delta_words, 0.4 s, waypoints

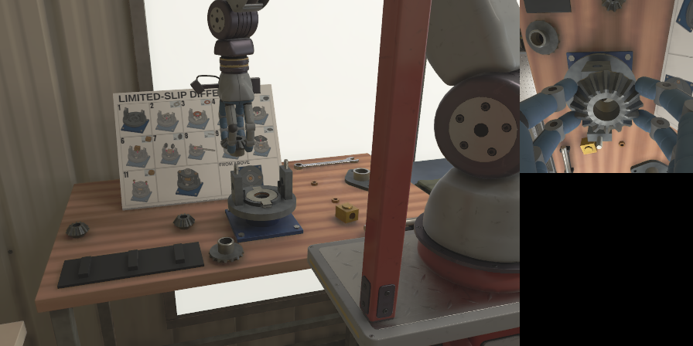R -55 295 932, -1 100 0, -25 -1 97, 54, tips 19 -35 146, 18 35 146, -18 35 146, -18 -35 147. Base. Camera 496, -1 37 93, 100 2 0

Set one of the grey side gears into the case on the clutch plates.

R right 52 down 55 near 1 tipaway 0 close 14t500518495i500475493m500475494r500525493 B500500499
